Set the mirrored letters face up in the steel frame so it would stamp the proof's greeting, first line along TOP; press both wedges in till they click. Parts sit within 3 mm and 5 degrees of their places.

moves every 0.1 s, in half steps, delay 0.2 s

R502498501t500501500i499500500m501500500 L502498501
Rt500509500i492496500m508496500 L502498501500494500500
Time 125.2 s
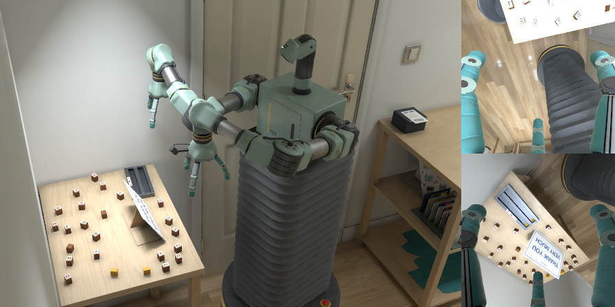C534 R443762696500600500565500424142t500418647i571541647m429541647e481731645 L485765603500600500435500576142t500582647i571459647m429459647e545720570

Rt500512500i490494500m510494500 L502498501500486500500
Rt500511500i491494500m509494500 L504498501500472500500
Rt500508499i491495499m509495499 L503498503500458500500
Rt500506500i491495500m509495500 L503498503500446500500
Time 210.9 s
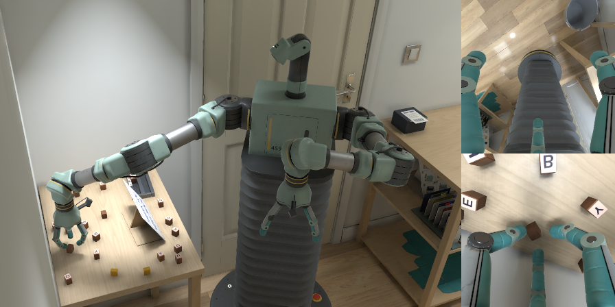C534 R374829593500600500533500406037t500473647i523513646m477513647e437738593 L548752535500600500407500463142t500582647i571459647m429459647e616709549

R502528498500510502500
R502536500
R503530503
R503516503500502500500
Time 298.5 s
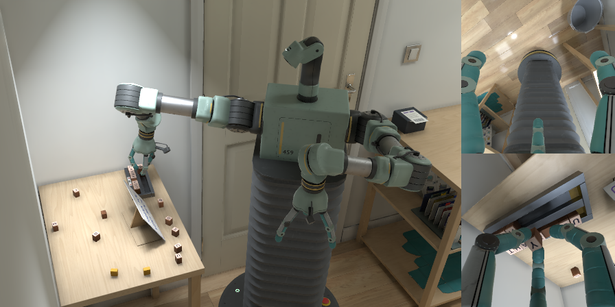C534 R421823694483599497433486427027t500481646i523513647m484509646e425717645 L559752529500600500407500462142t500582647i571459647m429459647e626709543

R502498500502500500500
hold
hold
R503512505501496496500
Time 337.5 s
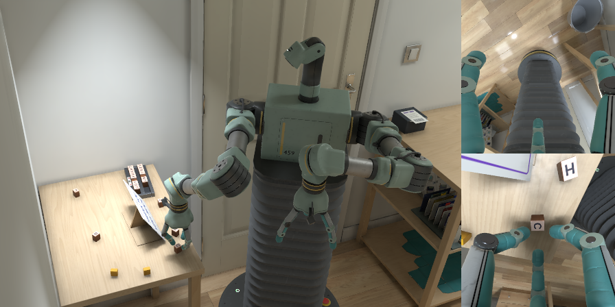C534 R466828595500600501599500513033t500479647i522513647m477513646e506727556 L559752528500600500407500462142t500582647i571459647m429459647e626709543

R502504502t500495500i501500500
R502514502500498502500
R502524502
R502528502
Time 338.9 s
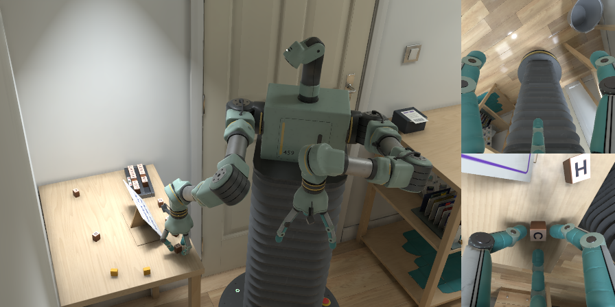C534 R466834595500600500599500515035t500475647i522513647m477513646e507734556 L559752528500600500407500462142t500582647i571459647m429459647e626709543

Rt500503499i497498499
Rt500504499i496497498
Rt500505499i495496498
Ri495495497
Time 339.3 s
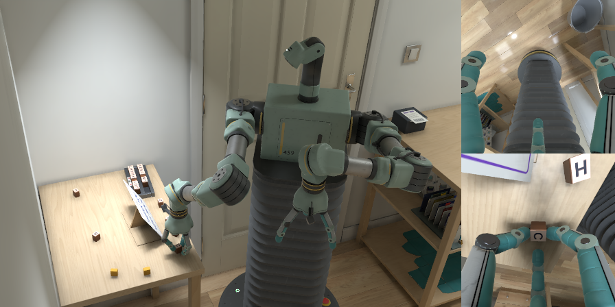C534 R466834595500600500599500515029t500480647i518511647m477513646e507734556 L559752528500600500407500462142t500582647i571459647m429459647e626709543

Ri495493497
Rt500504498i495492497
hold
hold
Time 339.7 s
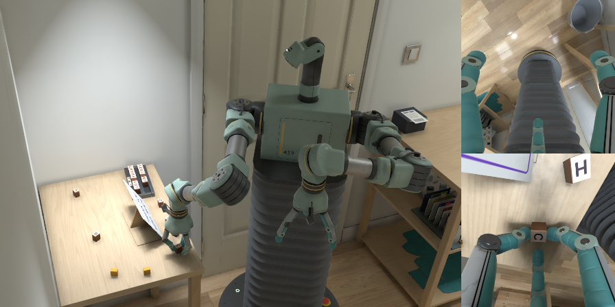C534 R466834595500600500599500515027t500481647i516511647m477513646e507734556 L559752528500600500407500462142t500582647i571459647m429459647e626709543

R502476502
R499456506e500458500
R491438523500502502500e483446502
R481440549499506504500e455456508
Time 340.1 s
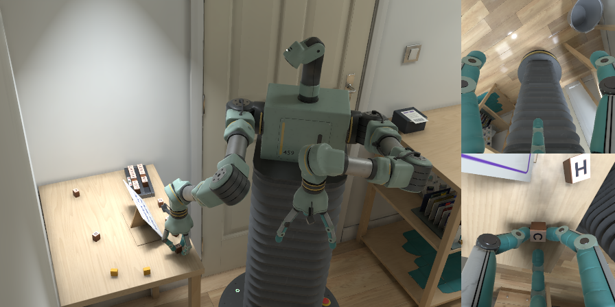C534 R466834595500600500599500515027t500480647i517510647m477513646e507734556 L559752528500600500407500462142t500582647i571459647m429459647e626709543

R464456586497510505500e413484515
R451478616497512505500e373518529
R441494636497514505500e342540547
R438498642496516507500e334542563
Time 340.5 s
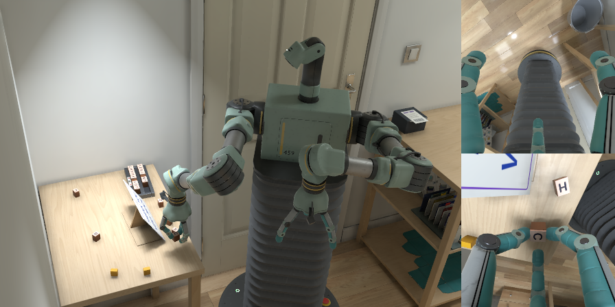C534 R463824601498600499599502512027t500480647i517510647m477513646e499726557 L559752528500600500407500462142t500582647i571459647m429459647e626709543

R438498642496516507500e333540586
R440498642496516509500e340534602
R442498641496514509500e351526614
R442498641496514509500e365520628
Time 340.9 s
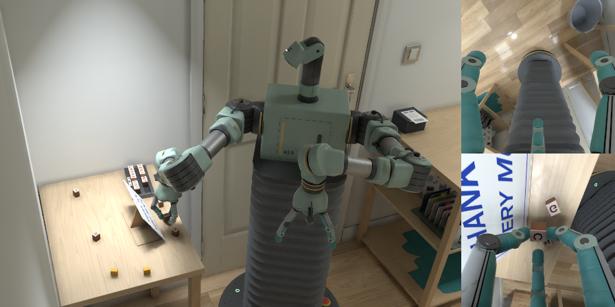C534 R452823625494600497600506503027t500480647i517510647m477513646e469733568 L558752528500600500407500462142t500582647i571459647m429459647e626709543

R442496641496514509500
R440496640496516507500
R440496640498516508500
R443498637498516508500
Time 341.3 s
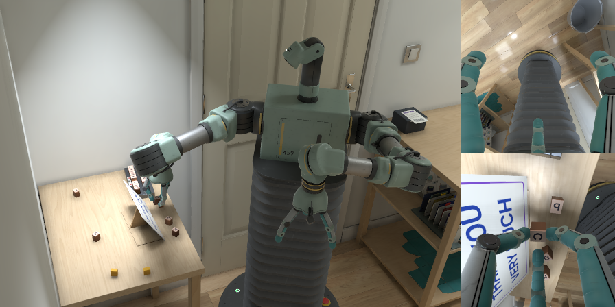C534 R441824650489599495599511494027t500480647i517510647m477513646e443737591 L559752529500600500407500462142t500582647i571459647m429459647e626709543

R454502615498512508500
R467504583499510506500
R482504543
R494500519502502502500
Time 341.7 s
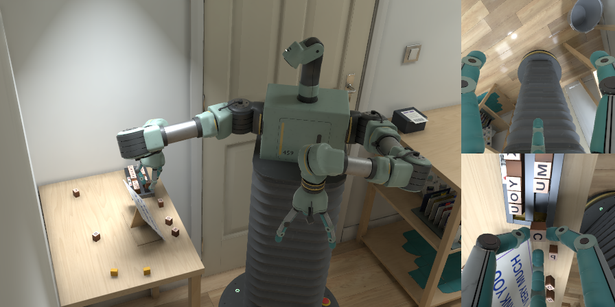C534 R430824674484599494598515484027t500480647i517510647m477513646e430739615 L559752529500600500407500462142t500582647i571459647m429459647e626709544

hold
hold
hold
R503512503
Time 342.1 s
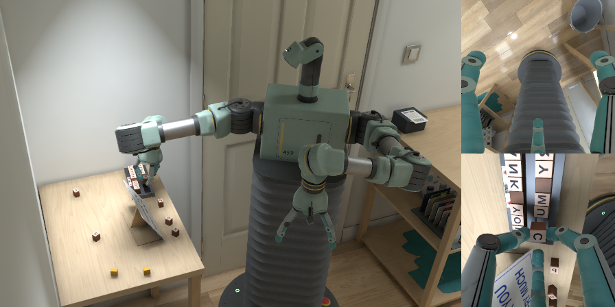C534 R427825680482598495597517482027t500480647i517510647m477513646e428739620 L559752528500600500407500462142t500582647i571459647m429459647e626710544

R503526503500500498500
R503530505
R501522504
R503510505
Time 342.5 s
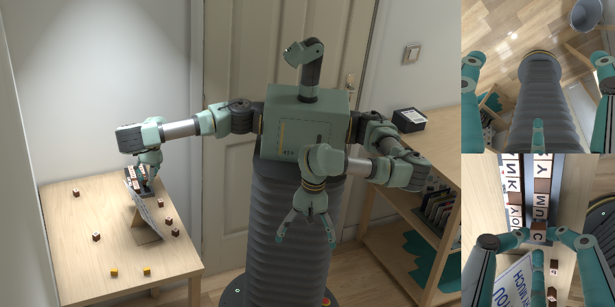C534 R428827680482598495597517482027t500480647i517510647m477513646e428740621 L559752529500600500407500462142t500582647i571459647m429459647e626709543

R503504503
R503500503501502496500
R502500502502502492500
R498504502505500487500
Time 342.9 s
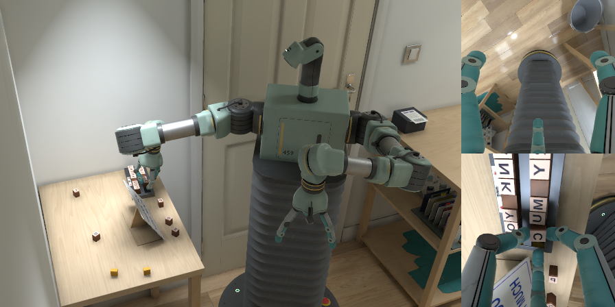C534 R428830680483598495597516482027t500480647i517510647m477513646e428741622 L559752528500600500407500462142t500582647i571459647m429459647e626709544

R494506501506500481500
R494508501506500481500
R495506503506500483500
R497504503
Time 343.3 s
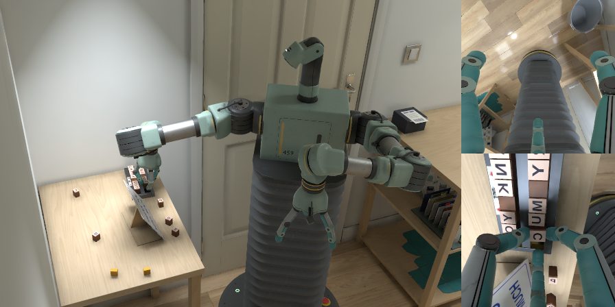C534 R427831680490599497598509482027t500480647i516509647m477513646e428743619 L559752529500600500407500462142t500582647i571459647m429459647e626709544

hold
hold
hold
Rt500497500i508505500
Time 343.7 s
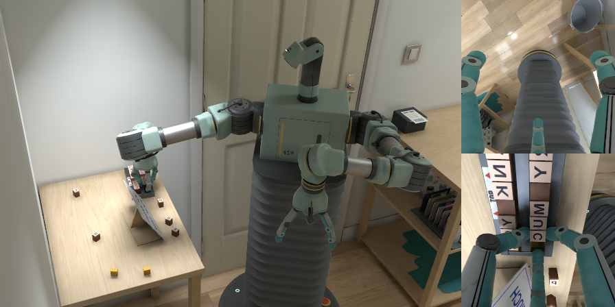C534 R426833680498600500598502482027t500480647i516510647m477513646e429744618 L559752528500600500407500462142t500582647i571459647m429459647e626709544

Rt500496500i509505499
Rt500495500i508505498
Ri506503500
R502498502i501500501
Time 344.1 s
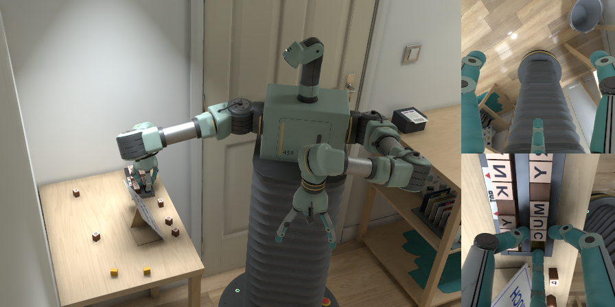C534 R427832680498600500598502482033t500478647i523513646m477513646e429744618 L559752528500600500407500462142t500582647i571459647m429459647e626709544

Rt500499501i498499501
Rt500500502
Rt500502502
Rt500503501
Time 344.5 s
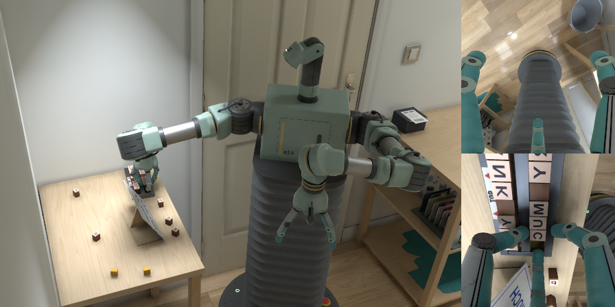C534 R427832681498600500598502482035t500477647i524514646m477513646e429744618 L559752529500600500407500462142t500582647i571459647m429459647e626709544

hold
Rt500501499
Rt500499497
Rt500498497
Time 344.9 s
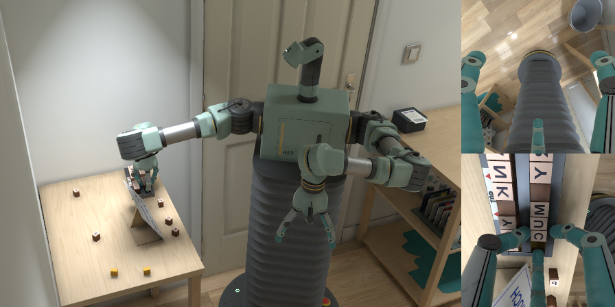C534 R426833681498600500598502482033t500480648i523513646m477513646e429744618 L559752529500600500407500462142t500582647i571459647m429459647e626709544

Rt500498499
Rt500499501
hold
R502494500t500501501
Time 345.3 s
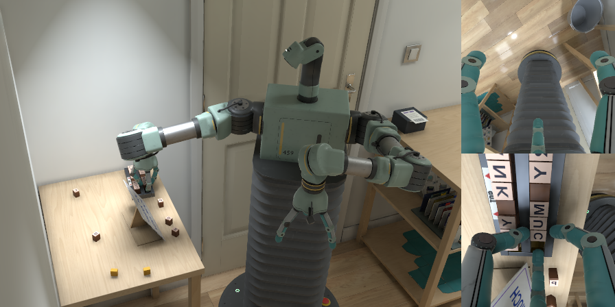C534 R427833681498600500598502482034t500478646i523513646m477513646e429744618 L559752529500600500407500462142t500582647i571459647m429459647e626709544

R502478500t500501501
R504462499
R512456484500508500500
R523464462498518500500
R539480427498532500500t500500499
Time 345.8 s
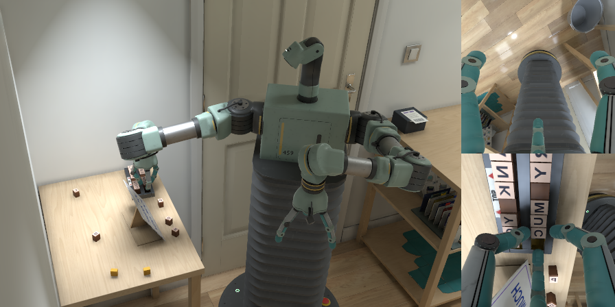C534 R427830680498600500598502482033t500479647i523513646m477513646e429743617 L559752529500600500407500462142t500582647i571459647m429459647e626709544

R553490399498544498500
R562496381500552498500e568490378
R564496377500554498500e581490377
R564498377500554500500e593488379
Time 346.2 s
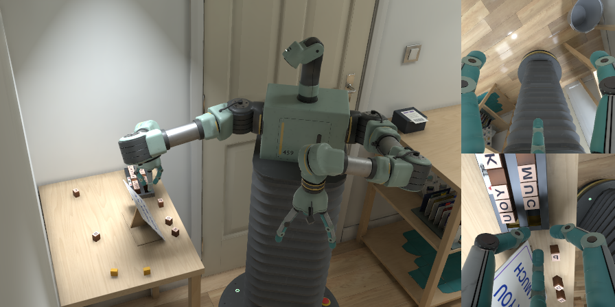C534 R432826670498600500594502466033t500479646i523513646m477513646e434741605 L559752529500600500407500462142t500582647i571459647m429459647e626709544

R564498379498554500500
R564498379498554500500
R566498378498554498500
R566498378498554498500
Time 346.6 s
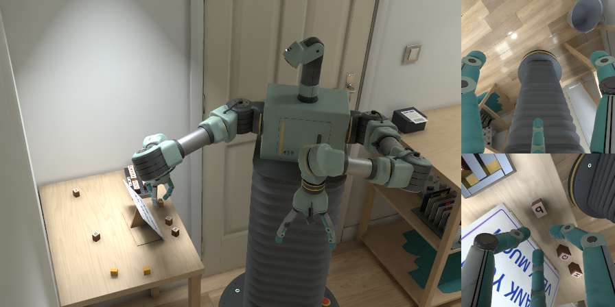C534 R443825647498600501578502437033t500479646i523513646m477513646e449739584 L559752528500600500407500462142t500582647i571459647m429459647e626709543

R563498381498552498500e639470418
R552506403498544500500e618474438
R538512431498532500500
R520512464498520500500
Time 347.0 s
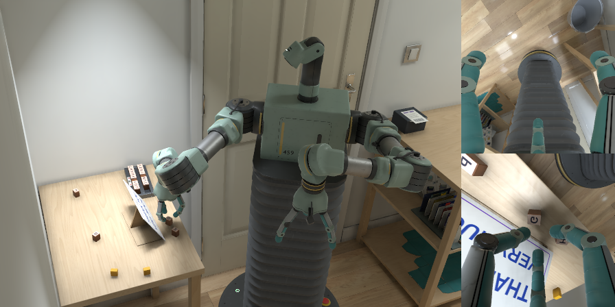C534 R454826625500600501553501415033t500479646i523513646m477513646e473735566 L559752528500600500407500462142t500582647i571459647m429459647e626709543

R507506485
hold
hold
hold
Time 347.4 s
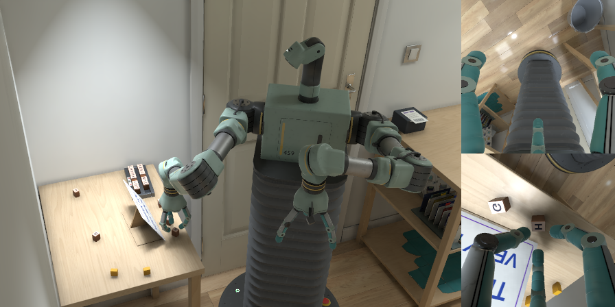C534 R459828616500600500540500408033t500479646i523513646m477513646e484734561 L559752528500600500407500462142t500582647i571459647m429459647e626709543

R503504503500496500500t500494500
R504512501500494500500
R504522501
R502526502
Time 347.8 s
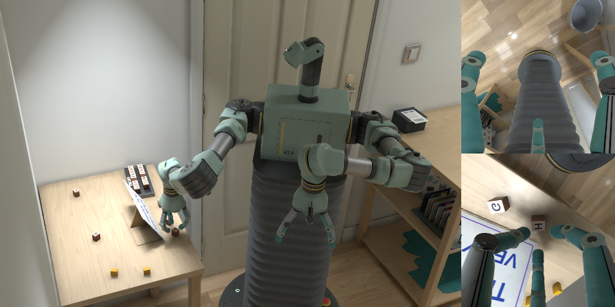C534 R459828615500600500540500408034t500478646i523513646m477513646e484734561 L559752529500600500407500462142t500582647i571459647m429459647e626709543

R502526502500498500500
R502520502
R502510502
R502502502
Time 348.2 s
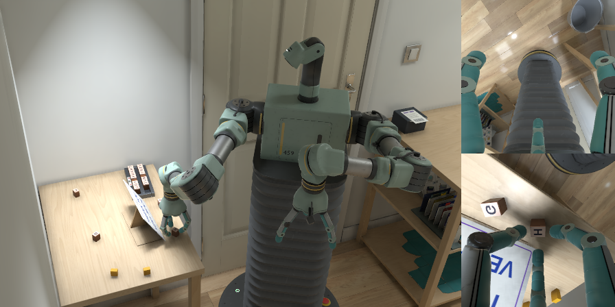C534 R459833615500600500542500409037t500473646i523513646m477513646e484739561 L559752528500600500407500462142t500582647i571459647m429459647e626709544

hold
hold
Rt500508500i493496500
hold
hold
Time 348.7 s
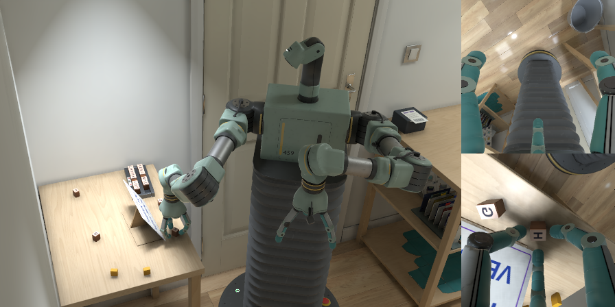C534 R459834615500600500543500410037t500474646i523513646m477513646e485741561 L559752528500600500407500462142t500582647i571459647m429459647e626709543

hold
Rt500502500i497498500
Rt500503500i496496500
Rt500504500i495495499
Rt500504499i495494498
Rt500504498i495494497
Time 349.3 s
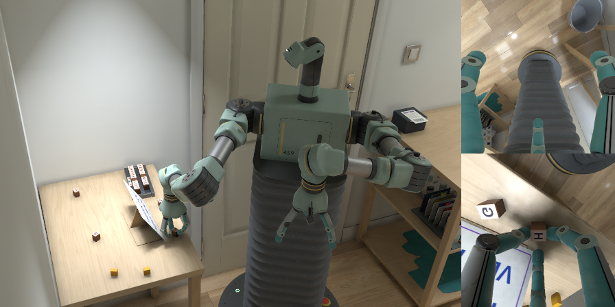C534 R459834615500600500543500410028t500480647i517511648m477513646e485741561 L559752528500600500407500462142t500582647i571459647m429459647e626709544

Rt500504497i495493495
hold
hold
hold
R502476502
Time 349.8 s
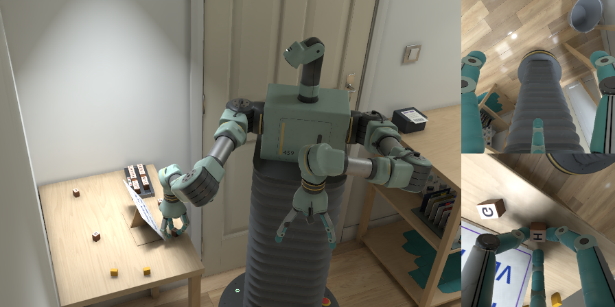C534 R459834615500600500543500410027t500480647i516510646m477513646e485741561 L559752528500600500407500462142t500582647i571459647m429459647e626709543

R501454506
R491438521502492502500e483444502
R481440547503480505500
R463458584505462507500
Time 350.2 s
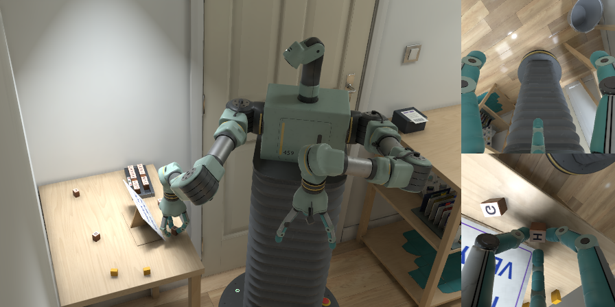C534 R459831615500600500543500410027t500480647i516510646m477513646e484738561 L559752528500600500407500462142t500582647i571459647m429459647e626709543

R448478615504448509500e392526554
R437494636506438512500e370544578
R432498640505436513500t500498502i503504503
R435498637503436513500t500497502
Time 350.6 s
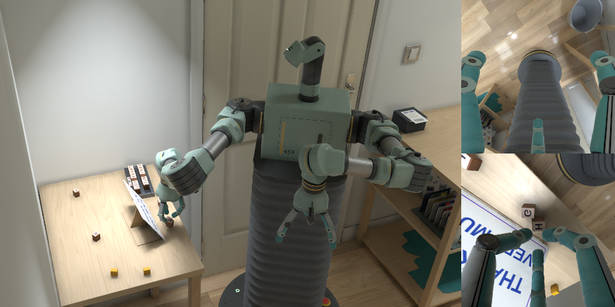C534 R453823627496600502559504419022t500483645i513505644m477513646e472735566 L559752528500600500407500462142t500582647i571459647m429459647e626709543

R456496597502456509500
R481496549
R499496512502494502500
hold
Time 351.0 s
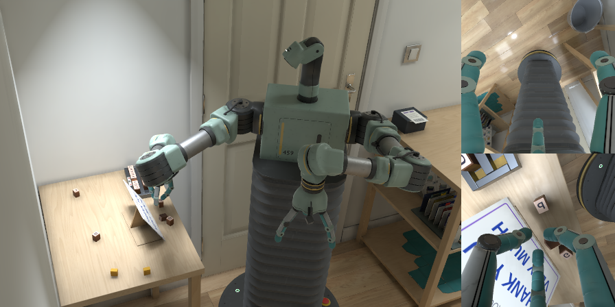C534 R441824651489599501583510446026t500482647i516509646m477513646e449742585 L558752529500600500407500462142t500582647i571459647m429459647e626709543

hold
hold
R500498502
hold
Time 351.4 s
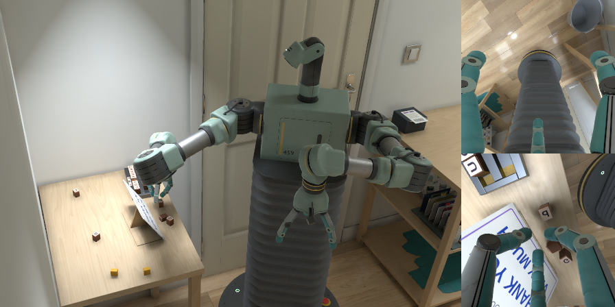C534 R441823652488599502585511448026t500481647i516509647m477513646e448743586 L559752528500600501407500462142t500582647i571459647m429459647e626709543

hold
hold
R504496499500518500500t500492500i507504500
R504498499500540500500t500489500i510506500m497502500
